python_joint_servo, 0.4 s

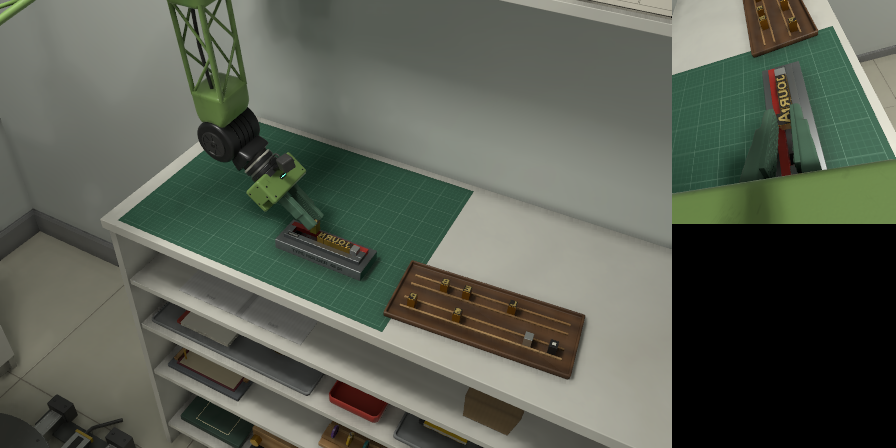R joints -11 58 116 -122 49 -6, 888 1 70, 58 -54 -61, -69 -73 -1, 16. Torso joints 814. Base. Camera 664 -960 924, 20 73 -65, 97 -25 1
arm.servo_j([-0.187, 1.010, 2.033, -2.137, 0.854, -0.096])
arm.gripper.move(0.016)
torso.move(0.814)
base.move(0.000, 0.000, 0.000)

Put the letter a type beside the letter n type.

arm.servo_j([-0.187, 1.025, 2.029, -2.146, 0.859, -0.083])
arm.gripper.move(0.000)
